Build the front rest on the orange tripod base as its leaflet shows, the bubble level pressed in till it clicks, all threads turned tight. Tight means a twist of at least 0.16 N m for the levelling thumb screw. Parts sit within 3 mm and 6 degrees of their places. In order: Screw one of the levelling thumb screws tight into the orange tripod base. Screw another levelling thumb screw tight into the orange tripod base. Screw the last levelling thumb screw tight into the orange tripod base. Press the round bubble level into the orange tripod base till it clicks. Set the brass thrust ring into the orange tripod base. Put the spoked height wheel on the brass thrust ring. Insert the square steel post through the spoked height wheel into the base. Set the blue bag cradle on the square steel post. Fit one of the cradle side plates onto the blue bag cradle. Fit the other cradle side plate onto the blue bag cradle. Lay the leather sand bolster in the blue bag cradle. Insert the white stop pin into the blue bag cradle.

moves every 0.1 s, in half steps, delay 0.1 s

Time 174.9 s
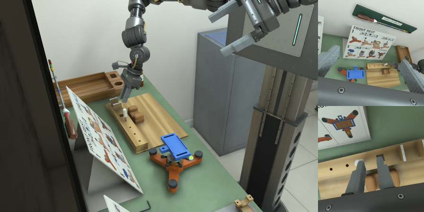C534 R454676527460590480456500590022e475577591 L533563420418556509487466593110e627535367

R455530574494498513500
R472532548495498508500
R484526525
R496516507
hold
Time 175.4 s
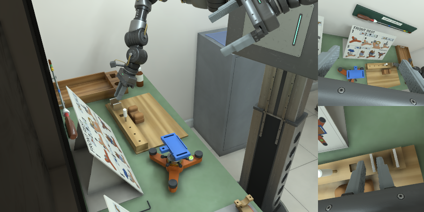C534 R446682541454585476455500589022e483577603 L533563420418556509487466593110e627535367

hold
hold
hold
hold
R495508497
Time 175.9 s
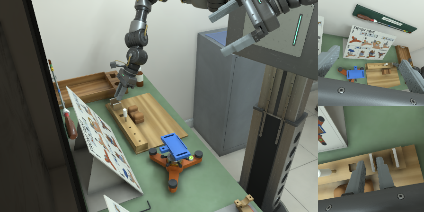C534 R446683541454585476455500589022e483577603 L533563420418556509487466593110e627535367

R490518494
R490536494500498500500
R492546495
R494544498
R498530499
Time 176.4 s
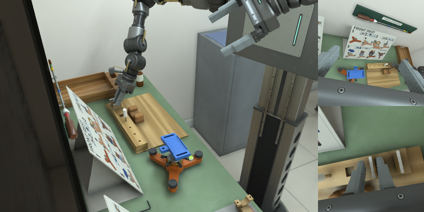C534 R444689540454585476454500589022e480580598 L533563420418556509487466593110e627535367

R501514498
R502504501
hold
R500500500500500500478
hold
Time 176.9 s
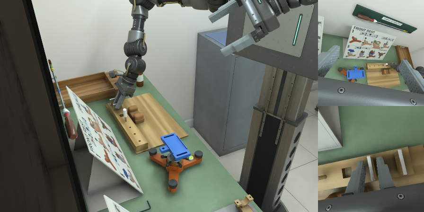C534 R444694540454585476454500589022e478582596 L533563420418556509487466593110e627535367

hold
hold
hold
hold
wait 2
R500484500
